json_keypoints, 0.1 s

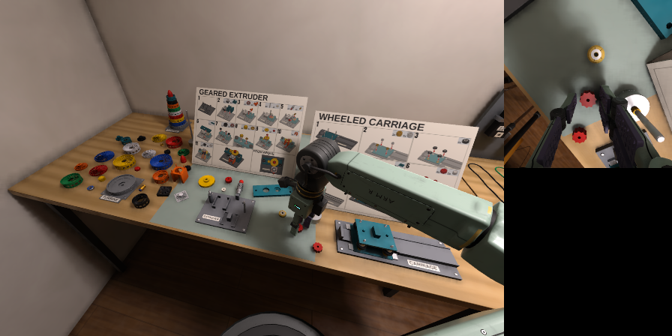R 584 -34 26, 0 0 -100, 87 -50 -1, 36. Base. Camera 238 21 523, 73 18 -65, 24 -97 0
{"arm": {"points": [584.5, -34.1, 146.4, 559.8, -20.1, 26.6, 608.0, -47.6, 26.3]}, "base": [0.0, 0.0, 0.000]}

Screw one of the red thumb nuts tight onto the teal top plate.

{"arm": {"points": [584.4, -34.2, 146.4, 568.1, -24.8, 26.5, 599.8, -42.9, 26.3]}, "base": [0.0, 0.1, 0.000]}
